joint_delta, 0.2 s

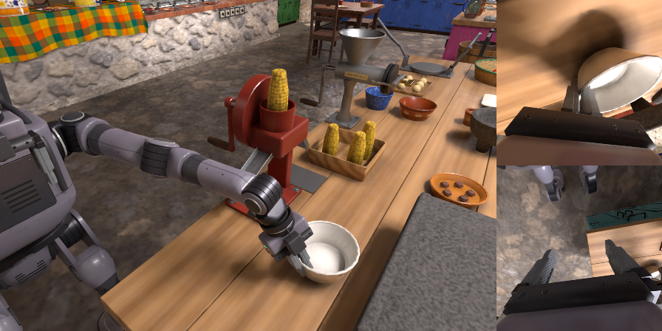R joints 143 1 -101 73 -37 98 -110, 341 25 1130, 0 0 -100, 0 100 0, 94. L joints 89 13 -61 15 50 -72 -22, 716 357 888, 41 19 -89, 33 88 33, 9. Torso joints 269. Camera 885 -44 1445, -51 65 -57, 79 61 -1

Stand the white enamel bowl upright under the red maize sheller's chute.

R500501500501500500500500 L510499501499498491498491
